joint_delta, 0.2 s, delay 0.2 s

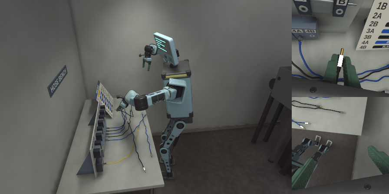R joints 141 64 -96 125 -61 97 -152, 321 -268 427, 13 9 -99, 58 -81 0, 110. L joints 105 51 -112 119 -136 61 -93, 510 227 184, 62 -3 -78, 2 -100 6, 14. Torso joints 507. Base. Camera 55 1550 1085, 12 -86 -49, -99 -15 1

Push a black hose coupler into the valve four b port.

R501500500500500500500500 L426478462383515484536486 B500500500
